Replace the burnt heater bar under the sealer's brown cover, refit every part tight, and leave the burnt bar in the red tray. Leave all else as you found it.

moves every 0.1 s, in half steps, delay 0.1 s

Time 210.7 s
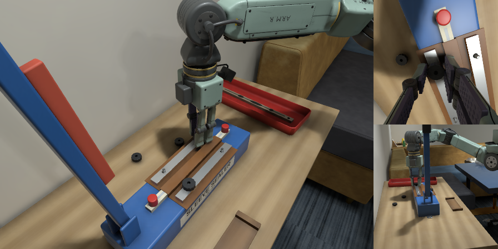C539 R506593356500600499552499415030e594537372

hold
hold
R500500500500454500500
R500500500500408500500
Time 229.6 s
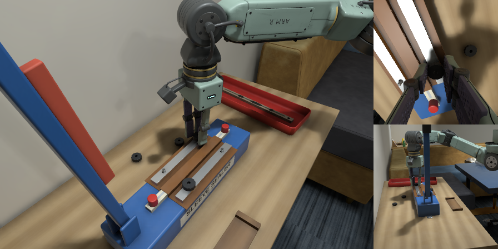C539 R505592356500600500461500592024e594539373

R504500502498614499500
R502502501499614497500e499506502
R502500501499614497500e499504502
R502502501498612499500e499506502
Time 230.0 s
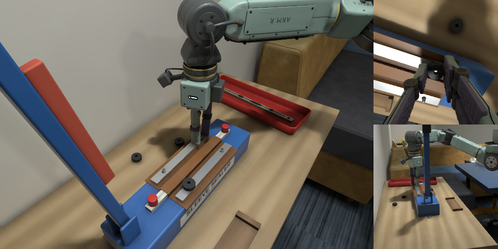C539 R505592356500600500542500591024e594538373

R502502501500612500500e501506503
R503502499500610500500e500500500
R503502499498614499500e499504502
R503502499498614499500
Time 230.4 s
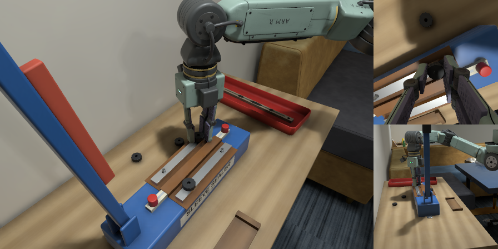C539 R505593356500600500595500532024e594539373

R503502499498614499500e500498500
R501502498501616498500e499504502
R500502500501614498500
R502502501498606499500
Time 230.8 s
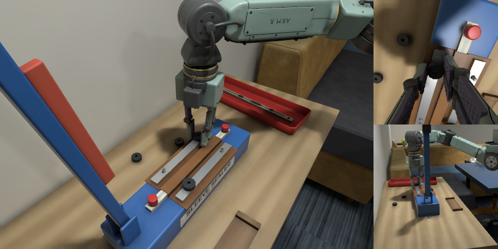C539 R506593356500600500587500451025e594539373

R501502498498568499500
R502500501500528500500
hold
hold
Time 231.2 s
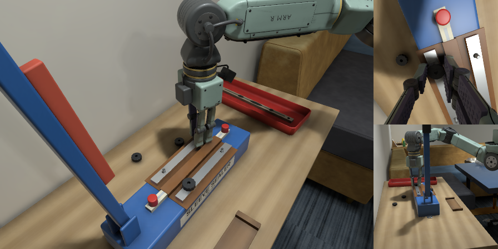C539 R506593356500600500553500415024e595535371

R502500501500502500510
R502500501500502500509
hold
R500500500
